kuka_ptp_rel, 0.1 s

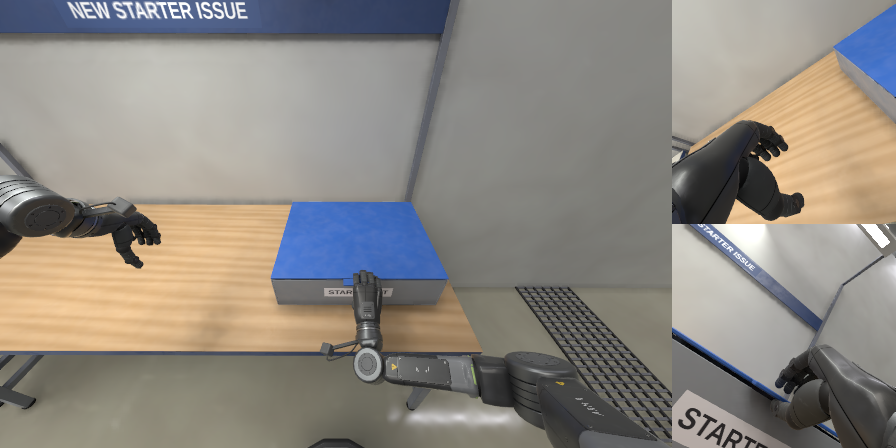R joints 40 27 -93 95 -65 -83 111, 498 -63 150, 91 0 -41, 41 0 91, 15, tips 15 32 125, 21 62 126, 4 62 126, -12 62 122, -27 64 109. L joints 61 83 -50 109 70 -71 36, 449 445 326, 0 -1 -100, -99 -17 0, 59, tips 15 -10 124, 21 -84 125, 4 -84 126, -12 -85 122, -28 -87 109. Torso joints 394. Base. Head 0 38. Camera 78 2 698, 79 0 -62, 0 -100 0

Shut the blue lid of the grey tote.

R: PTP_REL {A1 -0.12, A2 -0.09, A3 -0.03, A4 -0.31, A5 -0.14, A6 0.02, A7 0.23}
R: GRIP(10.9)
L: GRIP(59.6)
